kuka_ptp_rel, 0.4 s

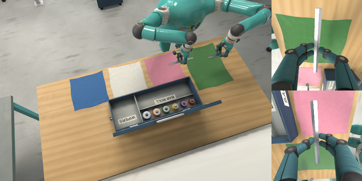R joints 142 80 -90 116 -64 91 65, 441 -197 143, -1 -1 -100, -100 0 1, 10, tips 0 -14 145, 12 13 146, -12 13 146. L joints 134 59 -76 103 -69 96 75, 474 84 149, 1 0 -100, 100 0 1, 10, tips 0 13 145, 12 -14 146, -12 -14 146. Torso joints 343. Base. Camera 993 -670 1180, -38 9 -92, 28 96 -2

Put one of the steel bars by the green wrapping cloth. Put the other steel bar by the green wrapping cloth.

R: GRIP(0.0)
L: GRIP(0.0)
SET_base({forward -2.5, left 19.0, turn_left 0.24})
